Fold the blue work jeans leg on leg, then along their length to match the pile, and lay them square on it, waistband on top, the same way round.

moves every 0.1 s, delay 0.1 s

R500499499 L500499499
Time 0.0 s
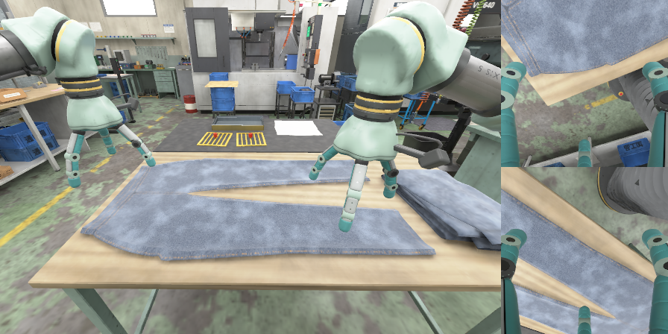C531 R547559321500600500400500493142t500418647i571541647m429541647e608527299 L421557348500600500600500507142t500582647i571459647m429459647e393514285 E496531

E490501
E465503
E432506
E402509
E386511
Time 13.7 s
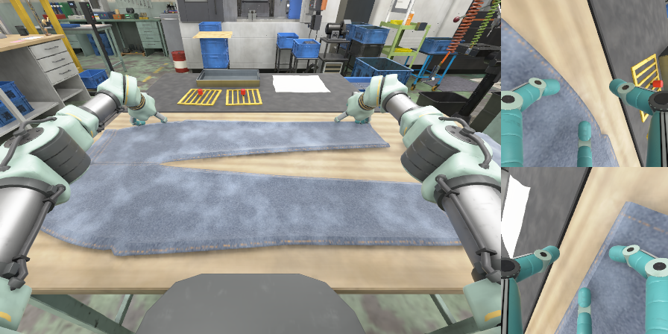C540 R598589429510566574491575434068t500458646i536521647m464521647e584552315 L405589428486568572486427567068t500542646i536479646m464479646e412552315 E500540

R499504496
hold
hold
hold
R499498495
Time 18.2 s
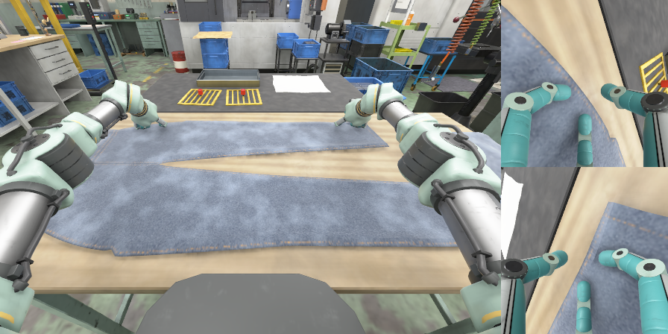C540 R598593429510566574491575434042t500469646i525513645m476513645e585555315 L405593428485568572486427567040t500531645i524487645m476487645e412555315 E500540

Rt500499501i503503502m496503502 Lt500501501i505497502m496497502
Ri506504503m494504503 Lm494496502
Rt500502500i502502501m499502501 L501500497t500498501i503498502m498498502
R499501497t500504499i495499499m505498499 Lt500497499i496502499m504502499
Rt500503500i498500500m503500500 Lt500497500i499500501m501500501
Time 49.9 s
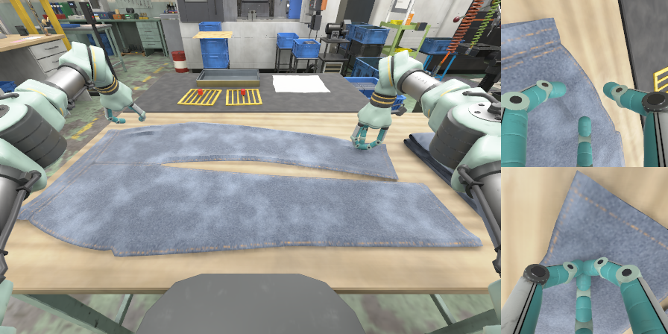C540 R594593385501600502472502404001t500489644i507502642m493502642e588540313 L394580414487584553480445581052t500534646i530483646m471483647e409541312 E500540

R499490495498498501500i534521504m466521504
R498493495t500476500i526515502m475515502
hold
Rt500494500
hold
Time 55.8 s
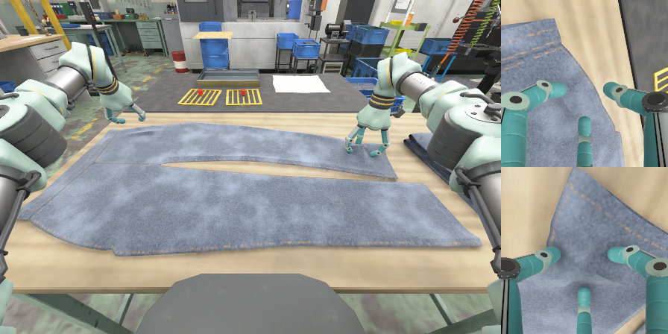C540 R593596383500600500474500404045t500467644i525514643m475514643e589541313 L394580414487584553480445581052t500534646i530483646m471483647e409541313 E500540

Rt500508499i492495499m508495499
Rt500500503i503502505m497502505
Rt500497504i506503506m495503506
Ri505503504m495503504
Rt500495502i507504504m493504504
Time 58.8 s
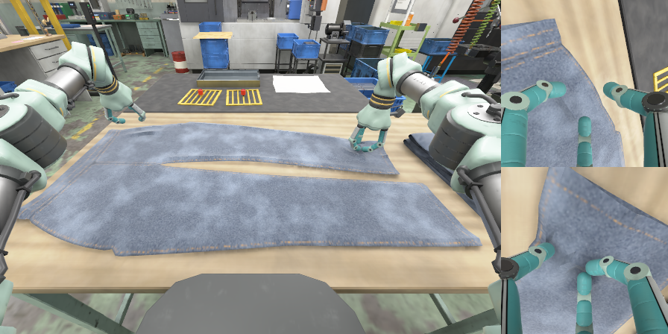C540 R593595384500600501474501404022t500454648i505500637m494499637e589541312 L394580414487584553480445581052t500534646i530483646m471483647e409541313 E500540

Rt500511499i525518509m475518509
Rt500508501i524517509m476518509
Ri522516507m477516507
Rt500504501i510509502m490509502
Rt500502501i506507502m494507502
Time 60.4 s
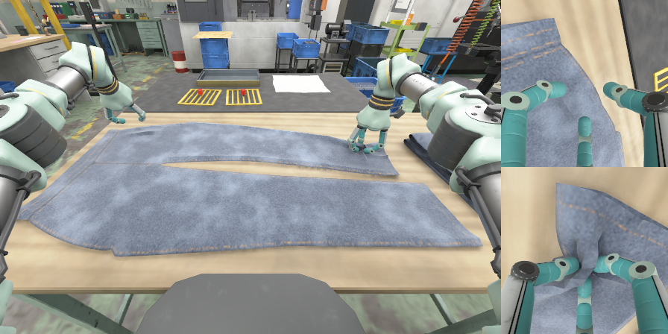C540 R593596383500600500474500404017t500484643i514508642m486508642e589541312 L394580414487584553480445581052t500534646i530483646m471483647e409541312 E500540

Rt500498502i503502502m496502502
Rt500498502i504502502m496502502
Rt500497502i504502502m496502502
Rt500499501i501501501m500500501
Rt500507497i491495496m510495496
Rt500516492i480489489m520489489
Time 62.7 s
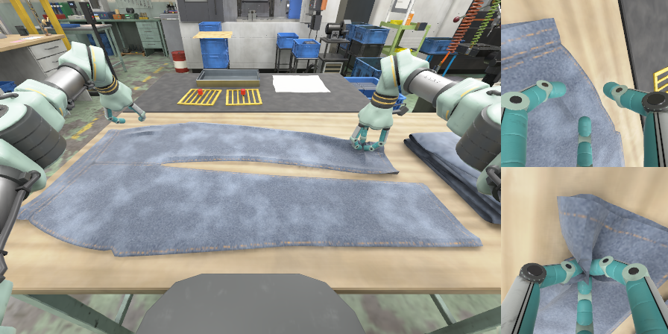C540 R593592382503600507472507404004t500490643i509505642m491506642e597539308 L394579414487584553480445581052t500534646i530483646m471483647e409541312 E500540

R498483493507502498500
R498484494508502498500
R498484494508502499500
R498487494506501499500
R499490495504501499500
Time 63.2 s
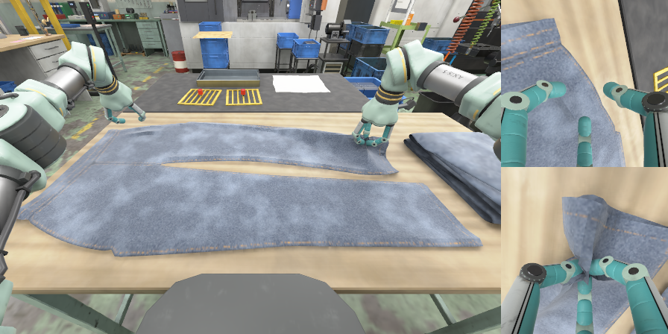C540 R592585380506598518470519407004t500490643i509505642m491506642e607535301 L394580414487584553480445581052t500534646i530483646m471483647e409541312 E500540

hold
hold
hold
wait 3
R500497497
hold
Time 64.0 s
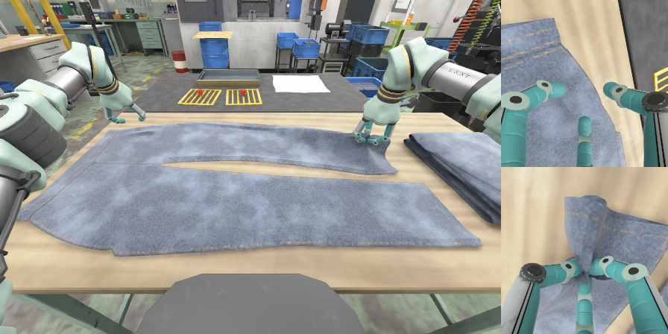C540 R592584380507598519469521407004t500490643i509505642m491506642e608535300 L394580414487584553480445581052t500534646i530483646m471483647e409541312 E500540

hold
hold
hold
R499497497502500500500
R498496496503500499500
R496494493506500498500
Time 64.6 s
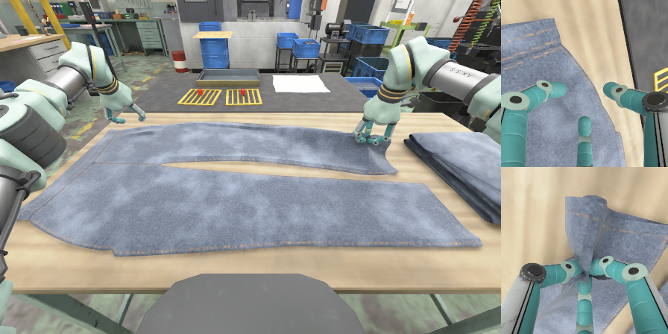C540 R592584379507598520469521407004t500490643i509505642m491506642e608535300 L394580414487584553480445581052t500534646i530483646m471483647e409541312 E500540

R494492490509501497500
R491490487512501496500
R490489485514501495500t500518490
R488488484515501495500
R488488483515501495500m521488485
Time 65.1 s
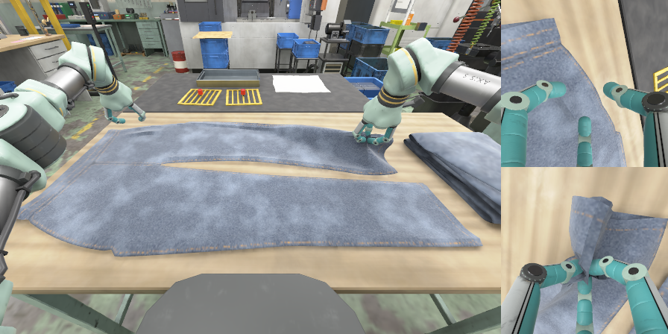C540 R588580375513592536470538413004t500491643i509506642m491506642e616535293 L394579414487584553480445581052t500534646i530483646m471483647e409541312 E500540

R488488483515501496500t500518489i479488485m521487484
R488488483515501496500i479487485
R488488484515501495500m522487484
R488488484515501495500
R489489485514501495500t500519488
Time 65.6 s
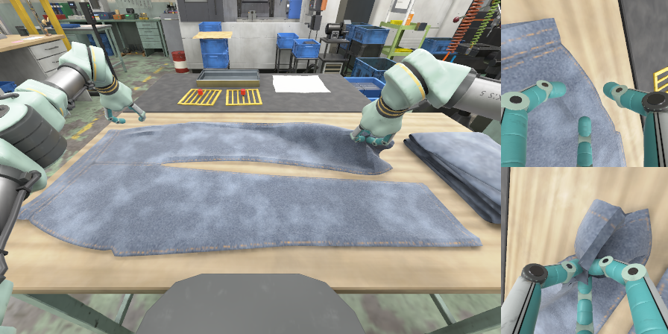C540 R584576370519582553472557423004t500491644i509505642m491506642e621535288 L394580414487584553480445581052t500534646i530483646m471483647e409541312 E500540

R491490487512500496500m522487483
R493492490509500497500
R495494492506500498500i478487484
hold
R499498497502500499500
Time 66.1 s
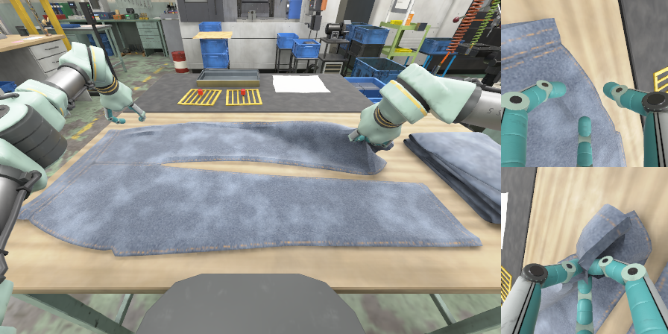C540 R581573366524573565475569432004t500490644i509505642m491505643e623534285 L394580414487584553480445581052t500534646i530483646m471483647e409541313 E500540

hold
hold
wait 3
R499498500 L499499496
R498498501 L498499496500499500500 B500500498
R497498501 L496499495 B500501497
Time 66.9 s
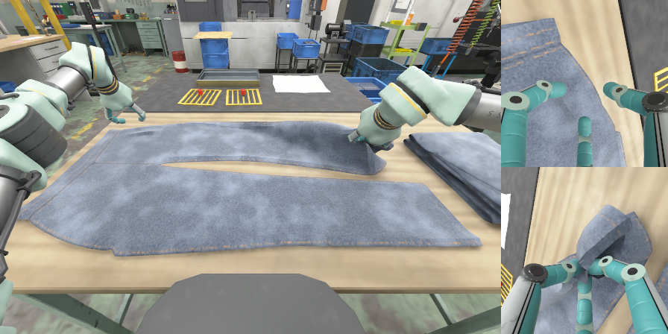C540 R581573366524572565475569432004t500490644i509505642m491505643e623534285 L394580414487584553480445581052t500534646i530483646m471483647e409541312 E500540

R496499502500499500500 L496499494 B499502496
R495499503 L493498493500499500500 B499502495
R493498504500498500500 L492498492500498500500 B499502493
R493498505 L490498491 B499502492
R492499506500497500500 L490499491500498500500 B499502491
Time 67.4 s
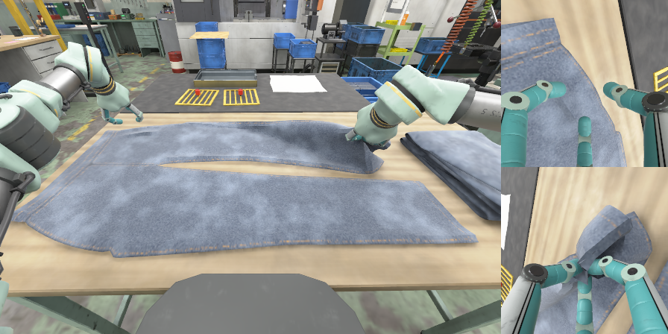C540 R579573368523572565476569432004t500490644i509505642m491505643e622534287 L391580412486584553479445581052t500534646i530483646m471483647e406541311 E500540

R491498507 L488499489500498500500 B499502490
R490498508501497500500 L486499488500497500500 B498503489
R488498509501497500500 L485498487500497500500 B498504488
R487498509501496500500 L483498486500496500500 B498504486
R485498510500496500500 L482498486500496500500 B498504485
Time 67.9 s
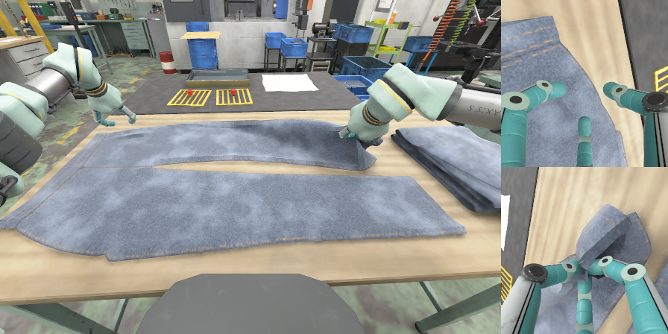C540 R575573371521572566479570431004t500490644i509505642m491505643e619534290 L385579408484584552476445580052t500534646i530483646m471483647e399541308 E500540

R486499511500496500500 L482499485500496500500 B498504485
R484498511500496500500 L481498484500496500500 B498504484
R483498512500496500500 L479499483500496500500 B498504483
R482498512501495500500 L478499482500496500500 B498505482
R481499513501495500500 L477499481500495500500 B497505481
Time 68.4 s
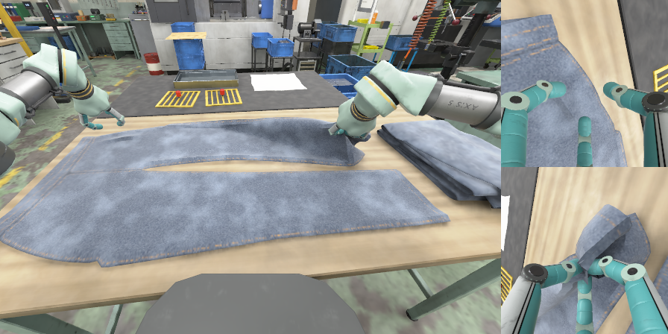C540 R568573377517572567483569430004t500490644i509505642m491505643e614534294 L377579403481584551471445579052t500534646i530483646m471483647e391541303 E500540

R480499513500495500500 L477499480500495500500 B497506480
R479498513500495501500 L476498478500495500500 B497506480
R478498514500495501500 L476498478500495500500 B497506479
R477499514501495500500 L475499477500495500500 B497506478
R477499514501494500500 L476498476500494500500 B497506478
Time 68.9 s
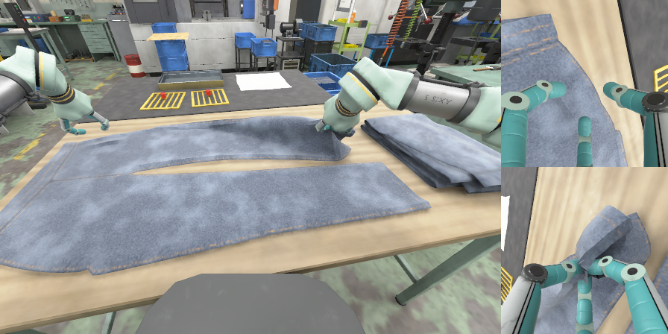C540 R560573382512572568487569429004t500490644i509505642m491505643e610535299 L368580396478584550466446577052t500534646i530483646m471483647e384542296 E500540

R476499513500494500500 L475498475500494500500 B497506478
R474498513500494500500 L474498474500494500500 B497506477
R474498513500494500500 L475498473500494500500 B497507476
R473498513501494500500 L475498472500494500500 B497507475
R472498513501493501500 L475498471500494500500 B497507475
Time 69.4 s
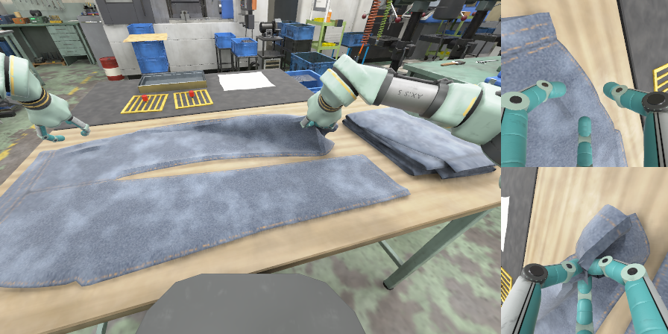C540 R549573389506572569494569428004t500490644i509505642m491505643e601536305 L356580385473584548459445573052t500534646i530483646m471483647e375542287 E500540

R473499513500494501500 L475498470500494500500 B497507475
R473499512500494501500 L475498470500494500500 B496507475
R472499512500494500500 L475498469500493500500 B496506475
R471498511501493500500 L476498468500493500500 B497507475
R471498511501493500500 L477498468500493500500 B497507475
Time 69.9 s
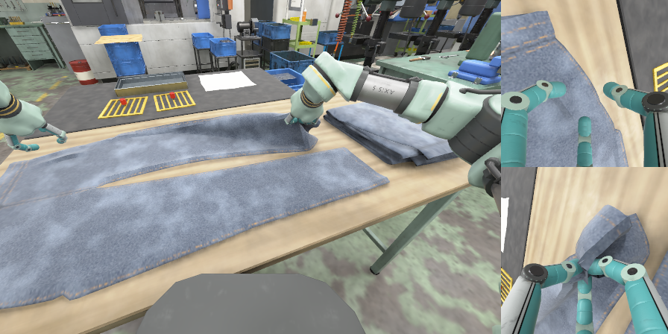C540 R537573395500572569500569428004t500490644i509505642m491505643e592537310 L345580373469584545453445569052t500534646i530483646m471483647e368543277 E500540

R470499511500493500500 L477499469500494500500 B497507475
R470499509500493500500 L477498467500494500500 B497507475
R471498508500494500500 L479497467500494500500 B496507475
R470498508501494500500 L480498467500493500500 B496507475
R470498507501494501500 L480498466500493500500 B497507475
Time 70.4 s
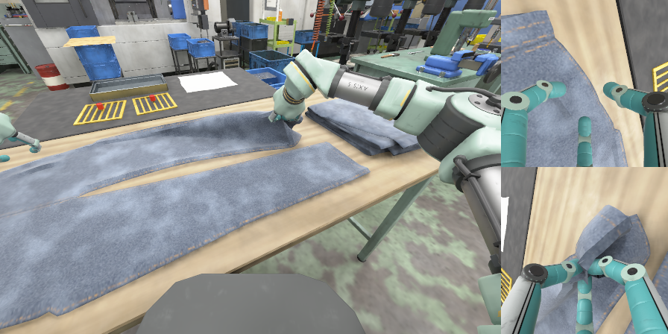C540 R524573399493572569508569428004t500490644i509505642m491505643e582538314 L335580360465584542446445564052t500534646i530483646m471483647e362545266 E500540

R470499507501494501500 L481498467500493500500 B497507475
R471499507500494501500 L481499468500494500500 B497506476
R472498506500494500500 L483498467500494500500 B497506476
R472498505500494500500 L484497467500494500500 B497506477
R472499504500494500500 L485498467500494500500 B497506477
